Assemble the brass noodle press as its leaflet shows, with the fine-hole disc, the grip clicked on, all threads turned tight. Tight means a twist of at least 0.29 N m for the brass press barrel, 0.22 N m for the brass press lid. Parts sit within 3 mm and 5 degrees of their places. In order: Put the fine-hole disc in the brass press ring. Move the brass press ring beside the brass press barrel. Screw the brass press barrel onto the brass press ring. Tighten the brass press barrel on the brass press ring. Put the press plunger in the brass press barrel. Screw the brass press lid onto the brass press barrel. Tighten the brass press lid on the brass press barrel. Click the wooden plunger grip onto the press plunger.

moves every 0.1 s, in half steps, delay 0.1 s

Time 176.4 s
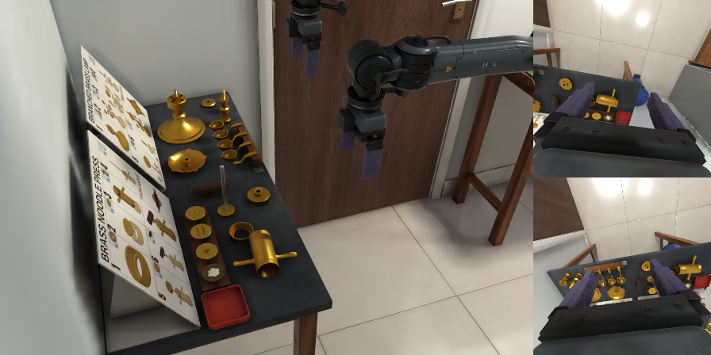C541 R516662543500600500529500404094e599617578 L539671456500600500529500404094e629616467

hold
B500501504
B500503514
B500505527
B500508541
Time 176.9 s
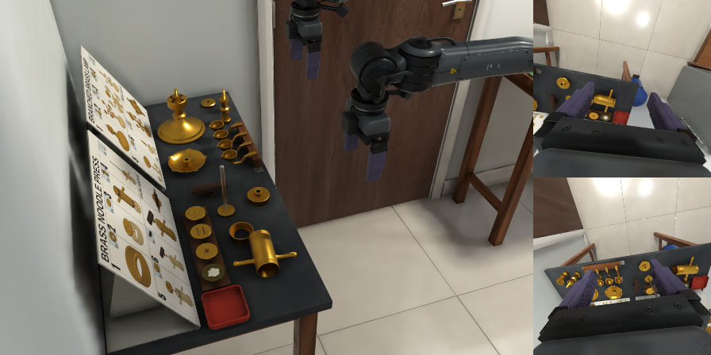C541 R516662538500600500532500405094e598617577 L541671453500600500532500405094e630616466

B500511552
B501513561
B502514568
B503514573
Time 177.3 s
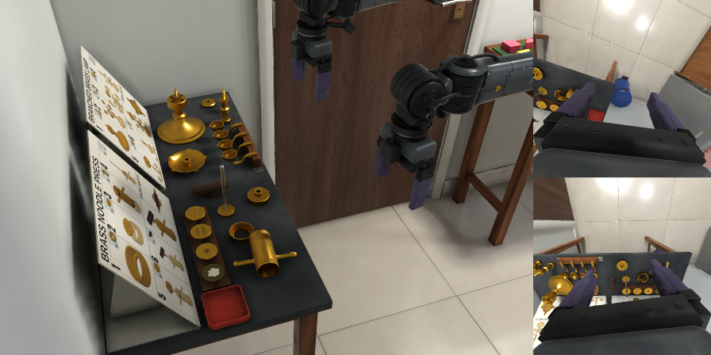C541 R518663511500600500547500412094e594617564 L558671430500600500547500412094e642616459

B503514574
B503514572
B502514568
B502513561
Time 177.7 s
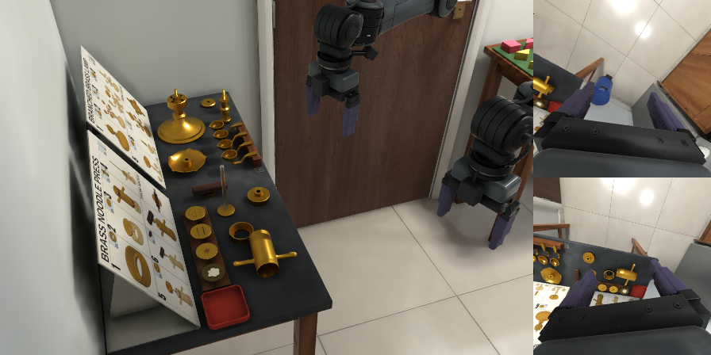C541 R529662471500600500568500426094e589617538 L587671402500600500568500426094e664616451

B502511552
B502508542
B501505529
B501503515
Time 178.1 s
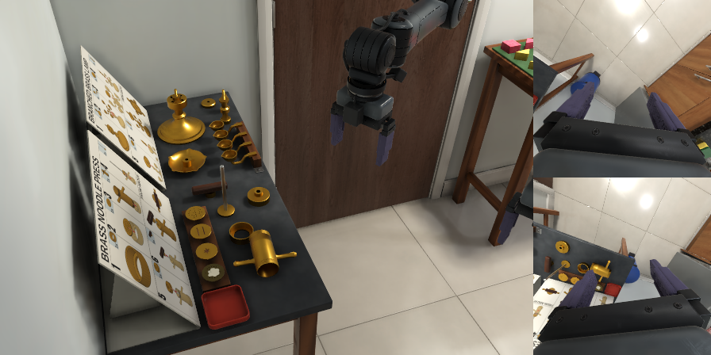C541 R539662452500600500576500435094e589617527 L605671391500600500576500435094e673616449

hold
hold
hold
hold
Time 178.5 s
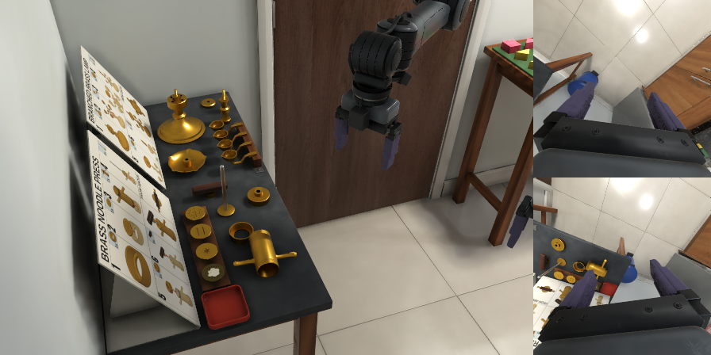C541 R540662450500600500577500436094e590617525 L606671390500600500577500436094e675616449

hold
R474498511502510506465 L496498500496520506486
R445496522504522510500 L492496498493544514500
R417494532507532516500 L486494499489564521500
R402492536507540520500 L484490499483578523500
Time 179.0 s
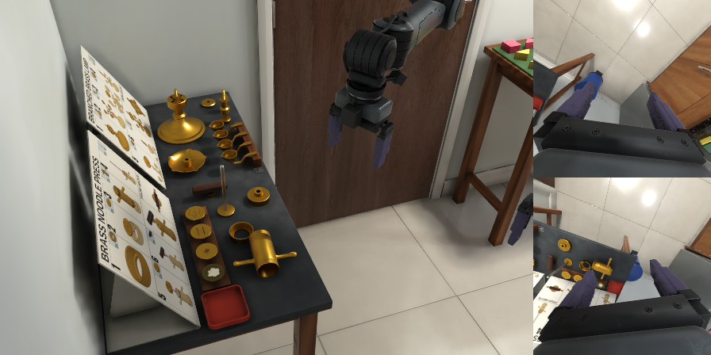C541 R532662453495600503570505428094e583616527 L605670390493600497561502421094e677617453

R394490543505544522500 L482490499477584523500
R390490545503544524500 L482490499471584523500
R390492543501542526500 L482488497467584521500
R390490543501542526500 L484488497463582520500
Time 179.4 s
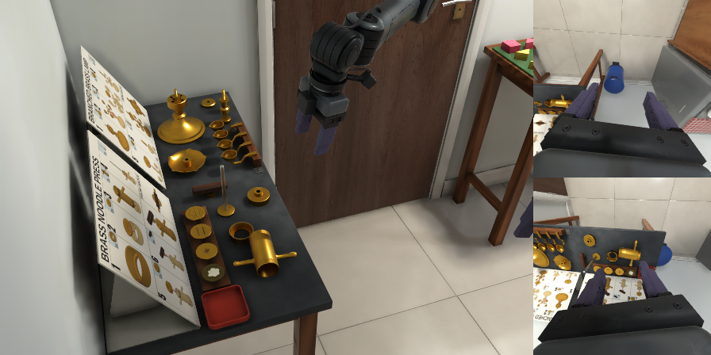C541 R511660461482598509545517412059e573613530 L602668390474596491510493401080e680619457

R390490543499542526500 L484488497457578518500
R390488543497542526500 L484488499453576516500
R392490543495542528500 L482486503451576514500
R392490541493540530500 L476486509447574514500e572498463
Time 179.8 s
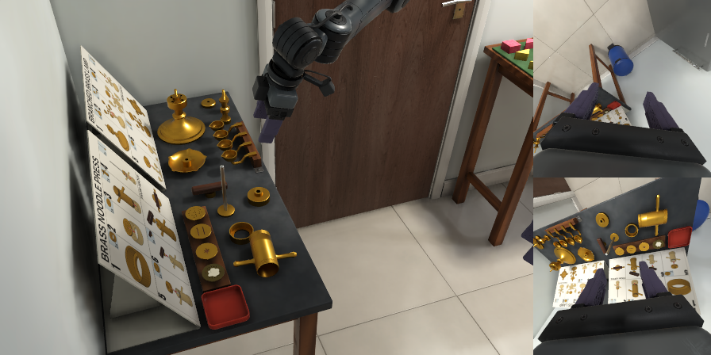C541 R484658472466592518506521403059e558605532 L598665389451586482450456425080e694620453

R392490543493538530500 L471486521441570513500e575494465
R392488543491538530500 L463488534438566511500e569490467
R394488541489536533500 L458486540434562511500e557488469
R400488538489534531500 L456486544430558509500e545488474
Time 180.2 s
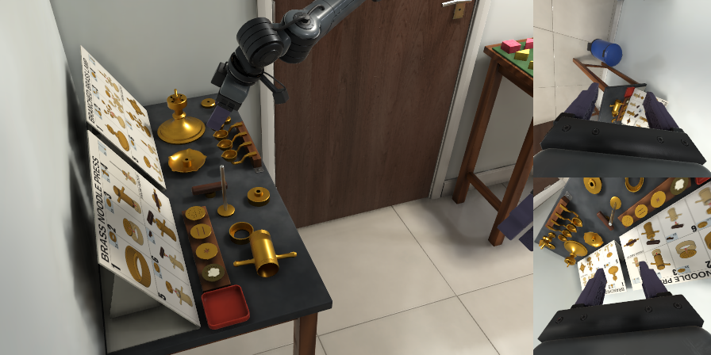C541 R463656480454585525476515404059e551599529 L592662394436573478430432477080e705619447

R415490534489528527500 L456486548426556507500e531488477
R437492523491520520500 L454484548424552507500
R468498511496510510500 L456484548420546508500
L458484546418542506500
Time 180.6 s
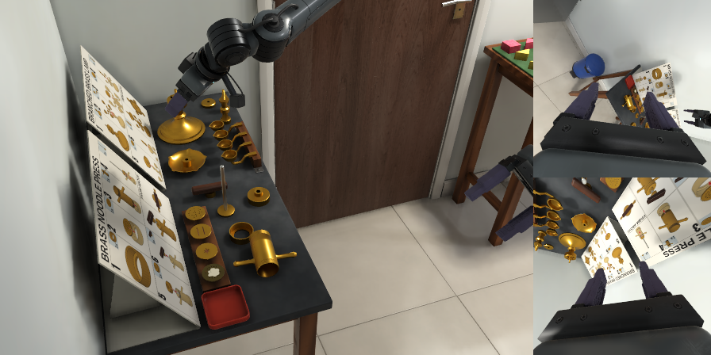C541 R443654488444577530453500412059e545589521 L581658405420553473441438552080e712616440

R500502498500498502500 L458484546416538504500
L460484544418532504500
L466488540430524503500
L475488529446516502500
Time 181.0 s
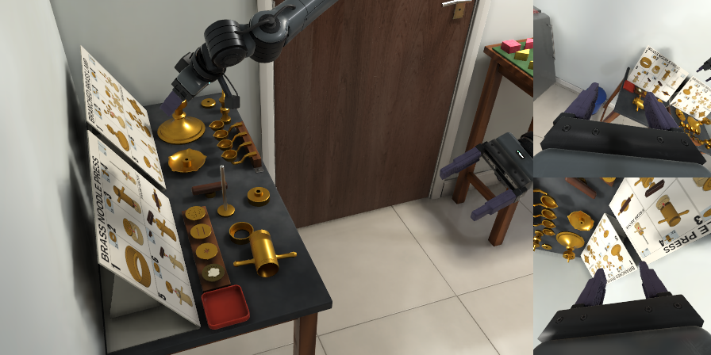C541 R443654488443576530453500412059e545590521 L572655415410532470463482591080e708616438

L487494517470508501500
hold
hold
L500500500500500500500
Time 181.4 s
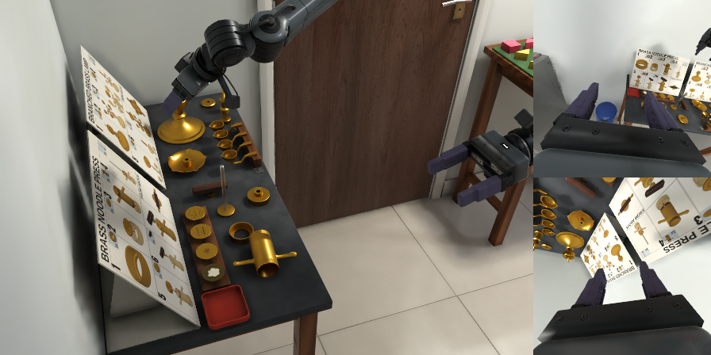C541 R443654488443576530453500411059e545590521 L569654418409526469468500595080e706616438

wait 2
R500504500 L500504500e502508506
R500512500e500512500 L500512500e502514506
R502520500e500520500 L500520502e502522502
R500528500e500528500 L500526498e502528498
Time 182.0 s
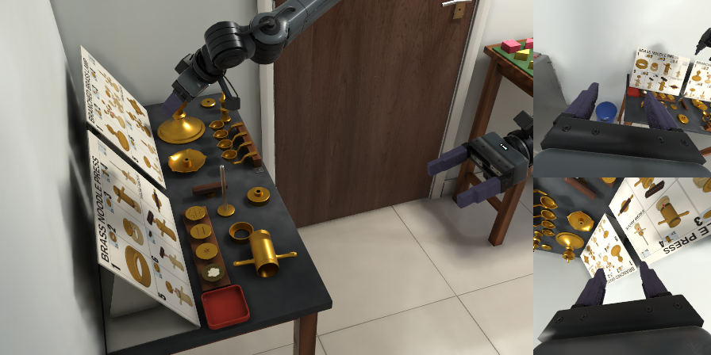C541 R443656488443576530453500411059e545592521 L569656418409526469468500595080e706619439

R500536500e500536500 L500536498e502536498
R500544500e500538498 L500544500e500540500
R500550500e500538494 L500550500e498542502
R500550500e500538494 L500550500e498542502
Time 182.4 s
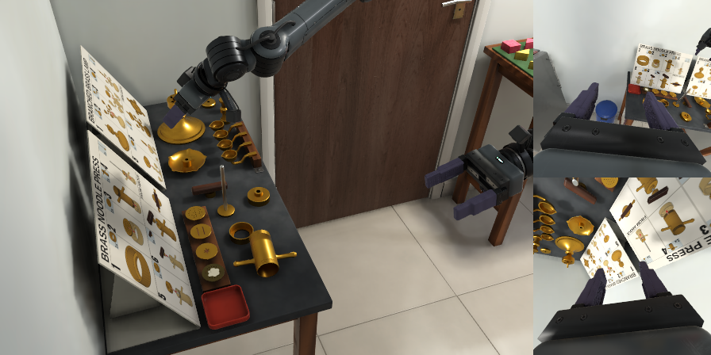C541 R443665488443576530453500411059e545600520 L569664418409526469468500595080e706627439

R500542498e500540498 L500544500e500540500
R500538498e500540500 L500538500e502540500
R500538500e500540500 L500538500e502540500
R500538500e500540502 L500538500e502540500
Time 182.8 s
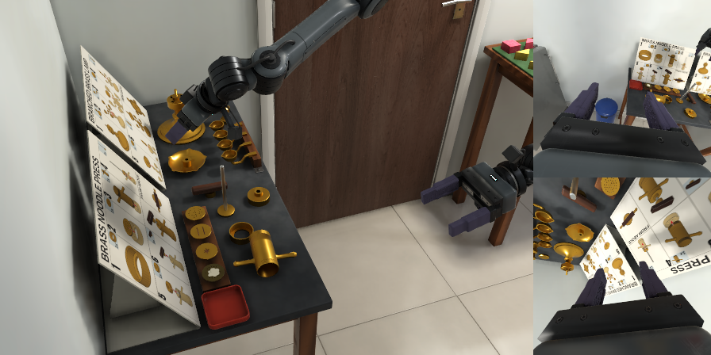C541 R443673488443576530454500411059e545607520 L569673418409526469468500595080e706634439

R500540500e498540502 L500540500e500540500
R500538500e498540502 L500538500e502540500
R500540500e500538498 L500540500e500540500
R500540500e500538498 L500540500e500540500
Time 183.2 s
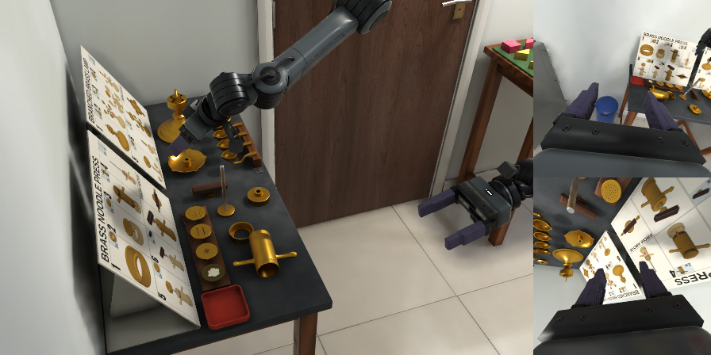C541 R443683488443576530454500411059e545618520 L569683418409526469468500595080e706645439

R500538500e500540500 L500538500e500540500
R500540500e500540500 L500540500e500540500
R500542500e500540500 L500542500e500540500
R500538500e498540500 L500538500e500540498
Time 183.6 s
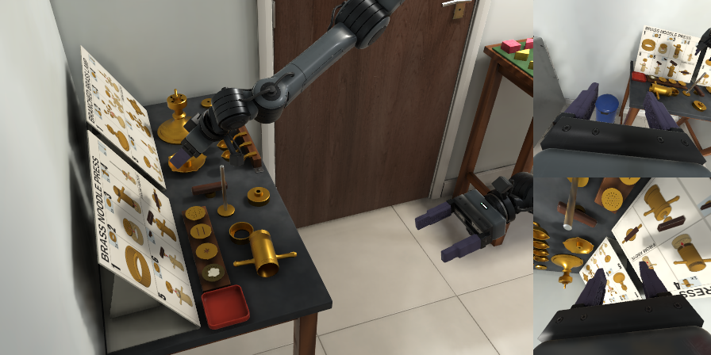C541 R443691488443576530453500412059e545624520 L569691418409526469468500595080e706651440

R500536500e498540502 L500536500e502540498
R500540500e500540500 L500540500e500540500
R500540500e500540500 L500540500e500540500
R500540500e500540500 L500540500e500540500
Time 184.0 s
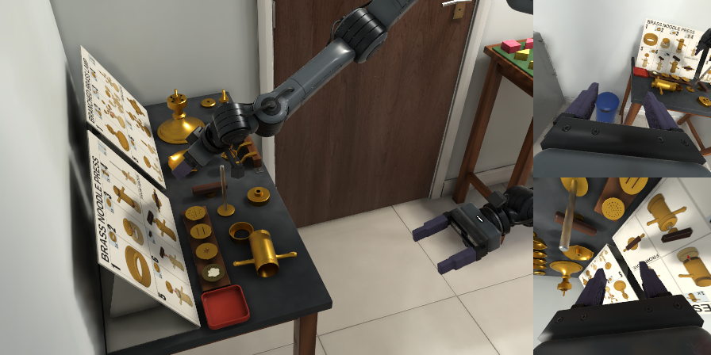C541 R443699488443576530453500411059e545633520 L569699418409526469468500595080e706660439

R500540500e500540500 L500540500e500540500
R500540500e500540500 L500540500e500540500
R500538500e500540500 L500538500e502540500
R500540500e500540500 L500540500e500540500
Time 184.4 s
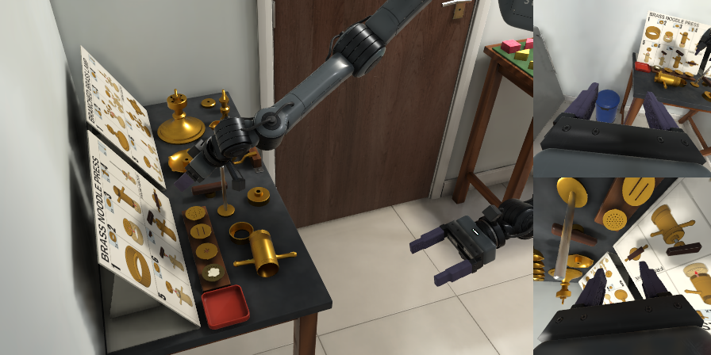C541 R443708488443576530454500411059e545642520 L569708418409526469468500595080e706669439

R500540500e500540500 L500540500e500540500
R500540500e498540500 L500540500e500540500
R500540500e498540500 L500540500e500540500
R500540500e500540500 L500540500e500540500
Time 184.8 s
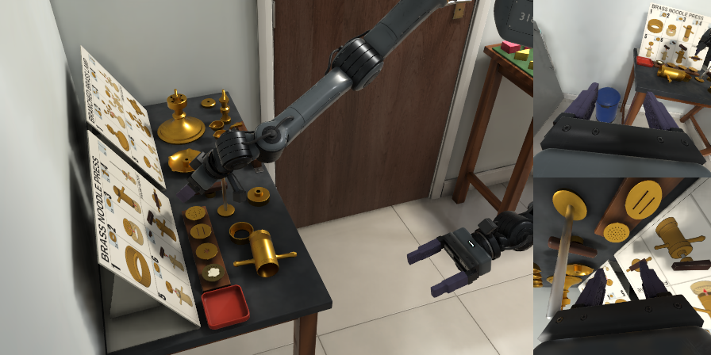C541 R443717488443576530454500411059e545651520 L569717418409526469468500595080e706678439

R500536500e500540502 L500536500e502540498
R500528500e498542506 L500528500e504540498
R500518500e498532506 L500518500e504530498
R500510500e500516502 L500510500e502514498
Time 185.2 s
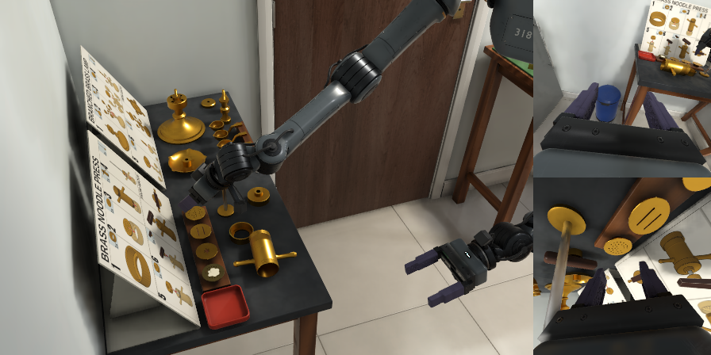C541 R443725488443576530453500411059e545662521 L569725418409526469468500595080e706688439

Re500502500 Le500502500
hold
hold
hold
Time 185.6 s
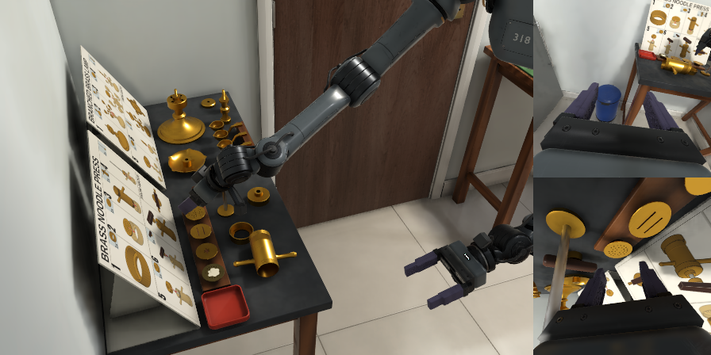C541 R443726488443576530453500411059e545662521 L569726418409526469468500595080e706688439

hold
R500518500500500498507
R500536502
R500538502
R500530500
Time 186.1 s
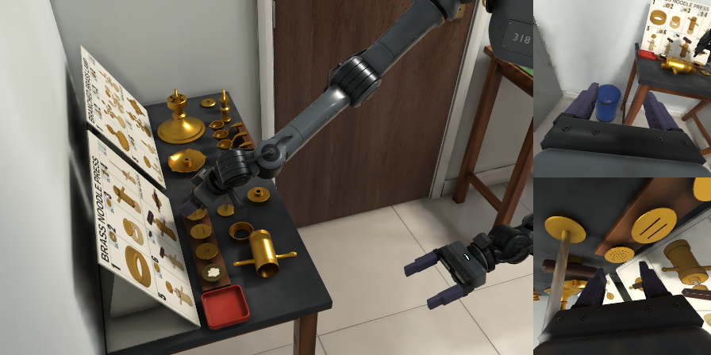C541 R443730488443577530453500412059e545661519 L569726418409526469468500595080e706688439

R500518500
R500510500
hold
hold
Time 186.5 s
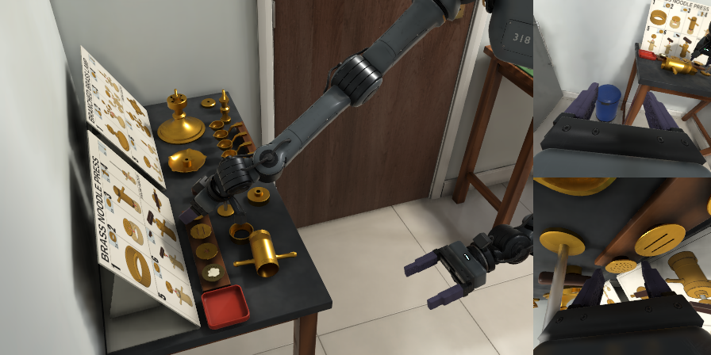C541 R443734489443577530453500411066e545658515 L569726418409526469468500595080e706688439

hold
R500500500500502500495
hold
hold
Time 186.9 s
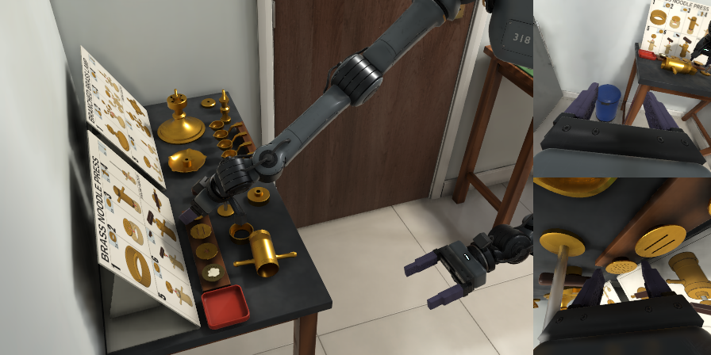C541 R443734488444577530453500412062e544657514 L569726418409526469468500595080e706688439

R500500500500500500495
hold
R500500500500500500495
hold
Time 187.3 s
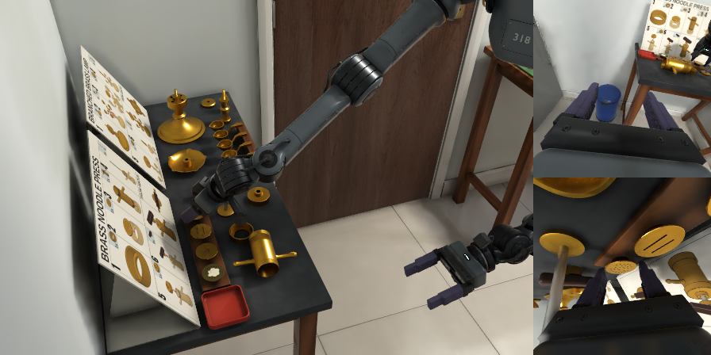C541 R443734488444577530453500412052e544657514 L569726418409526469468500595080e706688439

R500500500500500500495
hold
R500500500500500500495
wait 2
R512486493500498500500
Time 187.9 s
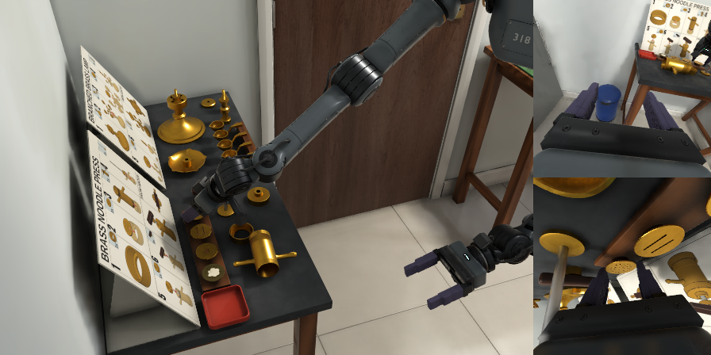C541 R443734488444577530453500412050e544657514 L569726418409526469468500595080e706688439

R529472485500496500500
R557476473500494500500
R580484460500490502500
R596496450500488502500
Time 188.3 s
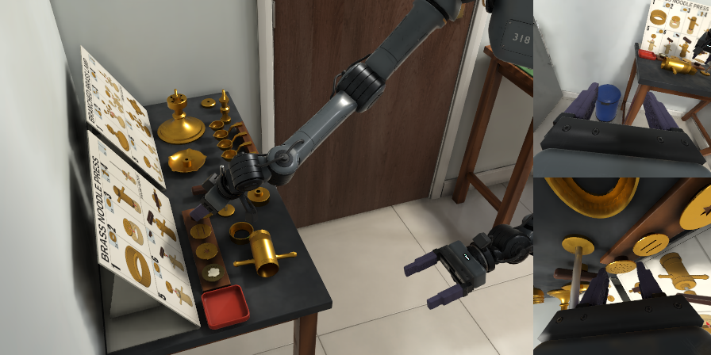C541 R452729484442577528456500410050e549666522 L569726418409526469468500595080e706688439

R600504450500490500500e527536533
R582508456502492500500
R559508469502494500500
R531504483
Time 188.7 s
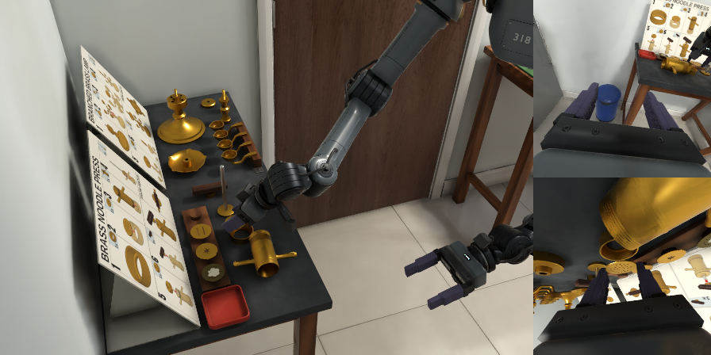C541 R472730473440576523464500407050e556675529 L569726418409526469468500595080e706688439

hold
hold
hold
R500510500
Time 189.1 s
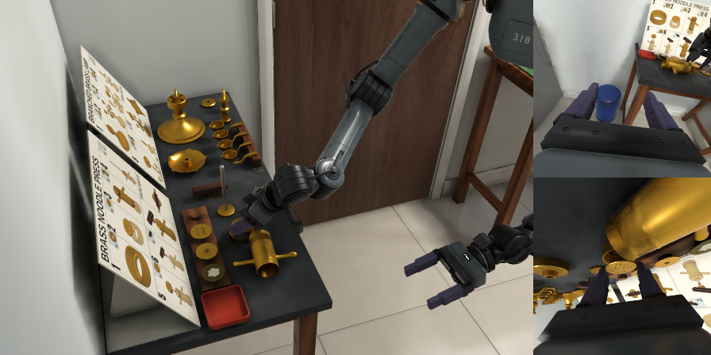C541 R473730473440576523464500407050e556675529 L569726418409526469468500595080e706688439

R500518500
R500516500
R500508500500498500524
hold
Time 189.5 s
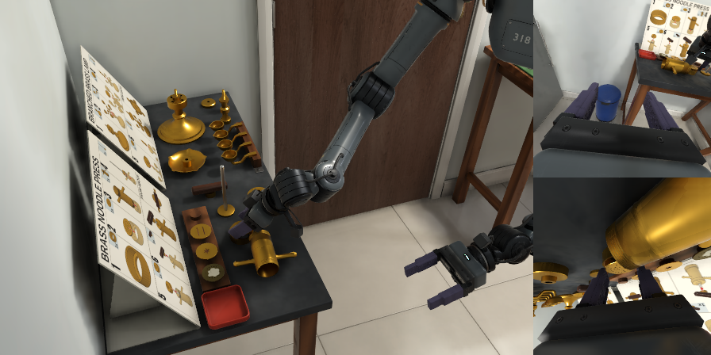C541 R473733473440576523464500407050e557676528 L569726418409526469468500595080e706688439

hold
hold
hold
hold
hold
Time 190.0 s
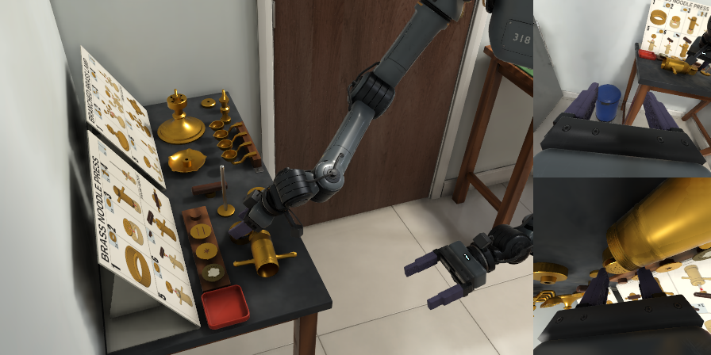C541 R473733473440576523464500407053e557676528 L569726418409526469468500595080e706688439

hold
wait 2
R500502500
hold
hold
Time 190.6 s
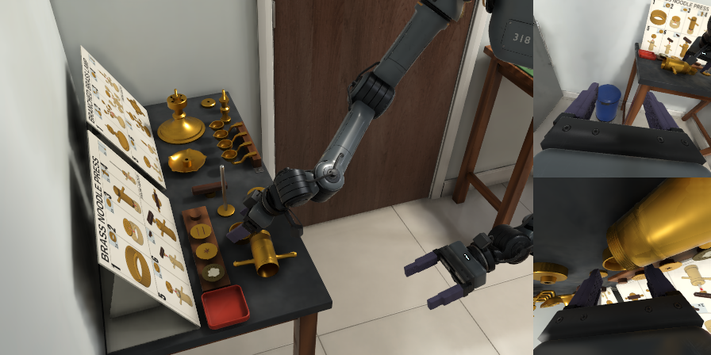C541 R473733473440576523464500407074e557676528 L569726418409526469468500595080e706688439

hold
R498506498498490490504
R498512498495478484500
R498516500495480486500
